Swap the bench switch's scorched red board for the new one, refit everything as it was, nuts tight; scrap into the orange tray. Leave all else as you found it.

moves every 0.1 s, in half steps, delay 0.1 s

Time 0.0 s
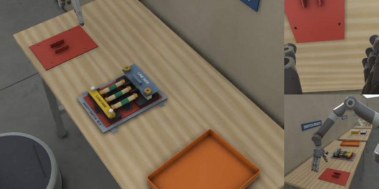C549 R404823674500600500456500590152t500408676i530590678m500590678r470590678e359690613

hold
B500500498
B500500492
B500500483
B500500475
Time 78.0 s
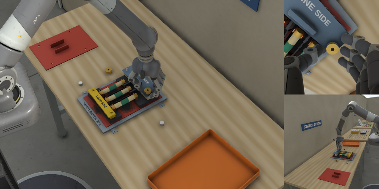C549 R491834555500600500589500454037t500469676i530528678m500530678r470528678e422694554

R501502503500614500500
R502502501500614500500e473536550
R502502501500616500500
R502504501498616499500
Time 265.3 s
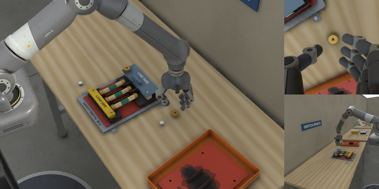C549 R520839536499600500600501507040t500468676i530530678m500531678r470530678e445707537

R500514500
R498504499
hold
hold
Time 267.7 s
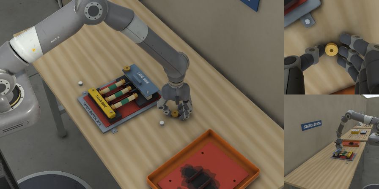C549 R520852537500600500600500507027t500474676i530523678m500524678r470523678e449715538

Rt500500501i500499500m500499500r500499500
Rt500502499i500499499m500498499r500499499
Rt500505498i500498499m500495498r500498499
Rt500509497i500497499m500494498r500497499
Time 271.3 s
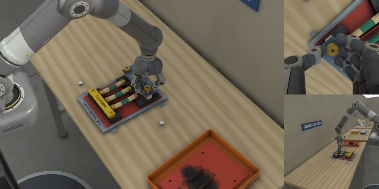C549 R492831554496600501402496518024t500478675i530517677m500525679r470516677e441689515

R500500500
R503502499499500504500t500506499i500499500m500488497
R504504499500500506500
R503508499
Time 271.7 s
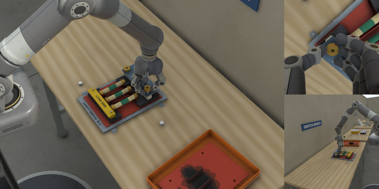C549 R493832554494600501402493518024t500477676i530516677m500525679r470516677e443690515

R501508498
R500506500
R500506500
R500508500
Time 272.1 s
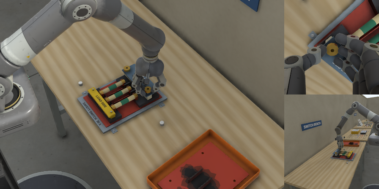C549 R493834554493600501402493518024t500477676i530516677m500525679r470516677e444691515

R500508500
Rt500508498i500499500m500487496r500499500
hold
hold
R500502500500526500500
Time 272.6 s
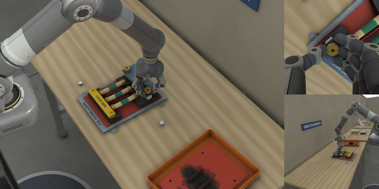C549 R493834554493600501402493518024t500478676i530515677m500525679r470516677e444692515

R498502499500574500500
R498502499500606500500
R496502499498616499500e476486538
R496502499498618499500
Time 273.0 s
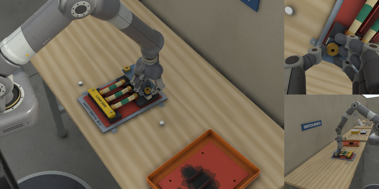C549 R492834554496600505436494577024t500478676i530515677m500525679r470516677e440689520

R497504501498618499500
R497502501498618499500
R497502501498618499500e470496557
R497502503500618500500
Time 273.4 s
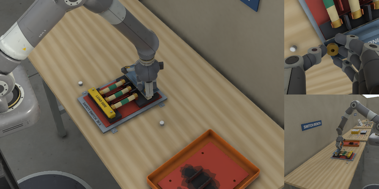C549 R492835554501600505521495598024t500478676i530515677m500525679r470515677e434687530

R499502504500616500500
R499504504497616501500
R499502504497618501500e466518569
R501502504499618502500
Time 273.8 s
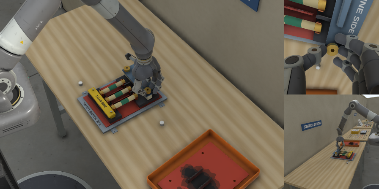C549 R491835554503600502584496554024t500478676i530515677m500525679r470515677e427689543

R501504503499616502500
R501504503500616500500
R501502503500618500500t500507498m500488496e469534561
R501502503499618502500
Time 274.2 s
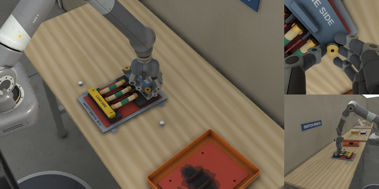C549 R491835555503600499591497458024t500477676i530515677m500524679r470515677e421695556

R503504503501616503500
R502504501502616501500
R502502501500618500500
R502502501500618500500
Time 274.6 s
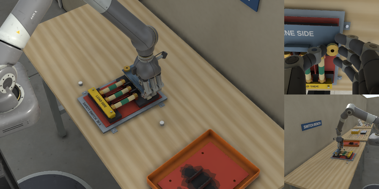C549 R492835555500600499535499406024t500477676i530515677m500524678r470515677e416703566

R502504501503616499500e477548543
R502502501503614499500
R502502501502614501500
R502502501502592501500t500504499m500493498
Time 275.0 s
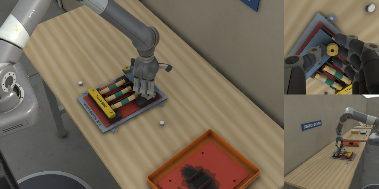C549 R492835555500600500440500420024t500477676i530515677m500525678r470515677e411713574

R502500501500546500500t500501500m500499500
R500498500500490500500t500498500i500502500m500501500r500502500
R499496502500434500500t500497500i500503500m500502500r500503500
R497494501500400500500t500496500i500505500m500503500r500505500
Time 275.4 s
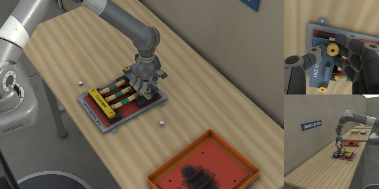C549 R492834555500600500435500424027t500476677i530516677m500527679r470516677e411712574

R498494499500390500500t500493499i500510500m500506499r500509500
R498498499500388500500i500510501r500510501e519458464
R498500499500388500500i500508501m500501499
R498500499500386500500i500505501m500498500r500505501
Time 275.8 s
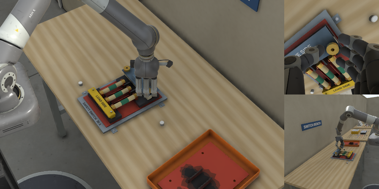C549 R492834555500600499525499403039t500470676i530526677m500532678r470526677e416702566

R498498499500384500500t500499500m500497500
R499498497500384500500
R499498497500384500500e526472456
R499500497499386502500
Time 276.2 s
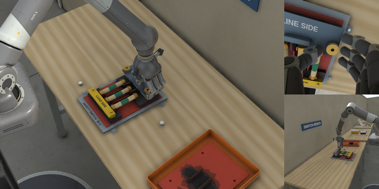C549 R492834555501600500586499449037t500469676i530529678m500529678r470528678e421694555

R499500497499386502500
R501500498500384500500
R501500498500384500500
R501500498499384502500
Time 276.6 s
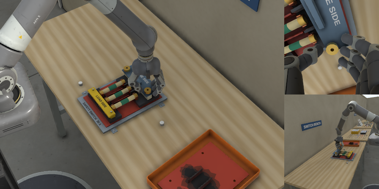C549 R491834554501600500589500546037t500469676i530529678m500529678r470529678e427690545

R501500498499386502500e523490457
R503500499502386501500
R501500498502384501500
R503500499500384500500
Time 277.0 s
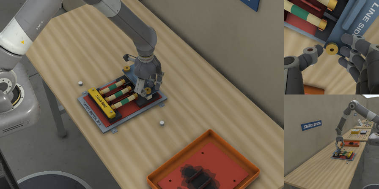C549 R492834554500600500520500598037t500469676i530529678m500529678r470529678e433688534

R503500499500386500500e519500464
R502502501500386500500
R502504501500384500500
R502504501500384500500t500505500i500495500m500494500r500495500
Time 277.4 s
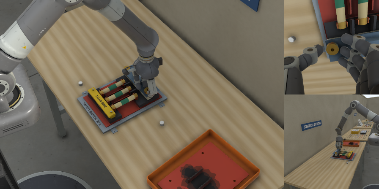C549 R492834554500600500445500583037t500469676i530529678m500529678r470529678e437688525

R502502501500386500500t500501500i500500501m500499500r500501500
R501500503500400500500t500504499i500498500m500498500r500499500
R499500502500444500500t500506498i500497499m500497499r500498499
R500502500500484500500t500510498i500495499m500495499r500494499
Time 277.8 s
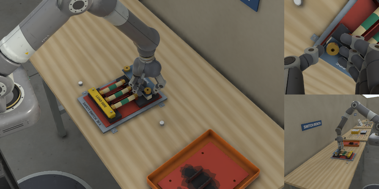C549 R493834554500600500402500520032t500472675i530527678m500527678r470528678e441689518

Rt500508498i500495499
Rt500506499i500496499m500495499
Rt500505499m500493499r500497500
Rt500505499i500497500r500497500
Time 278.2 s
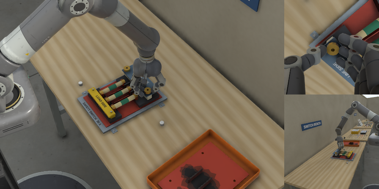C549 R493835555500600500402500518025t500478674i530520677m500526678r470520677e441689518

R498500499t500505499i500498500
R499502497t500506498i500498500m500492498r500498500
R499502497i500498500r500498500
Rt500507498m500492498
hold
R498502499500502500500
R498502499500536500500m500491498
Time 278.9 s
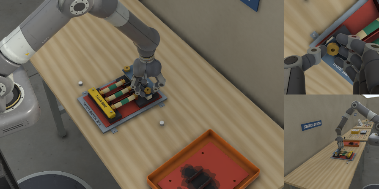C549 R493835554500600500402500522024t500478675i530518677m500526678r470518677e441689518

R497502497500582500500e487496533
R497502497500610500500
R496502499500618500500
R496502499500618500500
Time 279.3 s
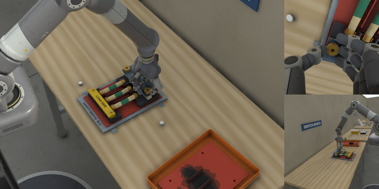C549 R492835554500600500449500586024t500478675i530518677m500525678r470518677e437688526

R496502499500618500500
R497502501500618500500e477504549
R497502501500616500500
R497502503500616500500
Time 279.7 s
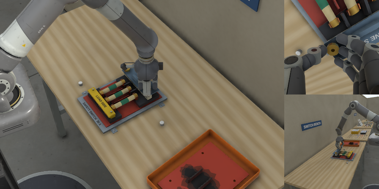C549 R492835554500600500536500593024t500478675i530518677m500526678r470518677e433689535

R497502503500618500500
R497502503500618500500
R499502504500618500500e473516554
R499502504500618500500
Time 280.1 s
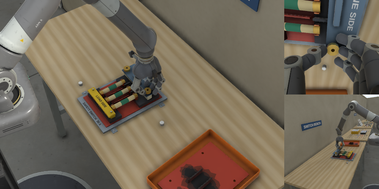C549 R491835554500600500591500541024t500478675i530518677m500526678r470518677e427691545

R501502504500616500500
R501502503500616500500
R501502503500618500500
R503502503500618500500e471534554
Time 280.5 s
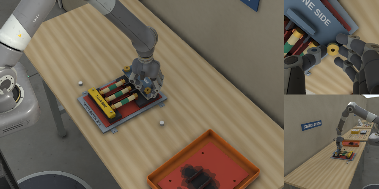C549 R491835554500600500583500445024t500478675i530518677m500525678r470518677e422695556

R503502503500618500500
R504502501498618499500
R504502501498616499500
R504502501501616498500
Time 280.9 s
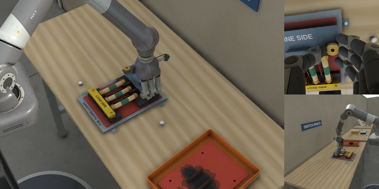C549 R492835555499600500520500402024t500478675i530518677m500525678r470518677e416704566

R503502499501614498500
R503502499500612500500
R503502499500612500500e478552539
R503502499500586500500t500504499m500495499
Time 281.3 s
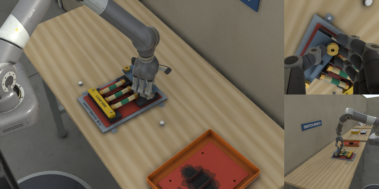C549 R492835555500600500439500421024t500478675i530518677m500525678r470518677e411713575

R501500498500540500500t500499500m500499500
R500498500500484500500t500498500i500502500m500501500r500502500
R500496500500432500500t500497500i500503500m500503500r500503500
R497496501500400500500t500497500i500505500m500504500r500505500
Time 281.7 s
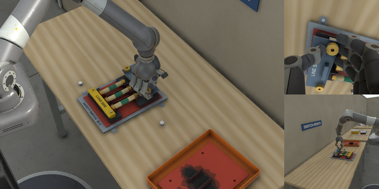C549 R492834555500600500444500417028t500475675i530519677m500527679r470519677e411712574

R497496501500390500500t500494500i500508500m500505499r500508500
R497498501500388500500i500507501m500502500r500507501
R500500500500386500500i500506501r500506501
R498500499500386500500t500498501m500499500e522464461
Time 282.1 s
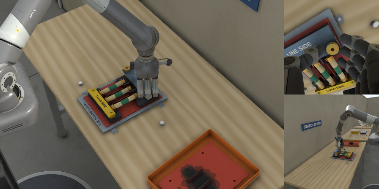C549 R492834555500600500527500404037t500470675i530527678m500530679r470527677e416702565

R498498499500384500500
R498498499500384500500
R499500497500384500500
R499500496500384500500
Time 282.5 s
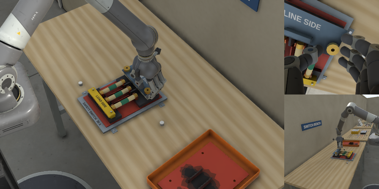C549 R491834555500600500592500461037t500469676i530528678m500530678r470528678e422695555

R499500497500386500500e524480455
R501498498499386502500
R501500498499384502500
R501500496500384500500
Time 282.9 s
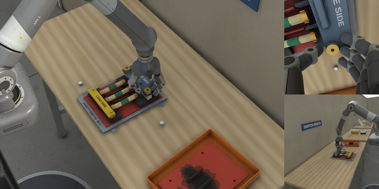C549 R491834554500600500588500548037t500469676i530528678m500530678r470528678e427690545

R501500496500386500500
R501498498500384500500e523492457
R502500501499384502500
R502500501499386502500
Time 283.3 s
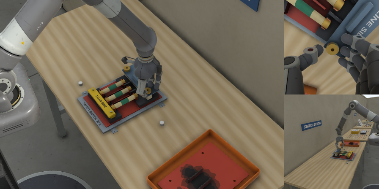C549 R492834554500600499506501600037t500469676i530528678m500530678r470528678e432688535

R503502499500386500500
R503502499502384501500
R502504501502384501500e522504461
R502504501500386500500t500506500i500496501m500493500r500494501
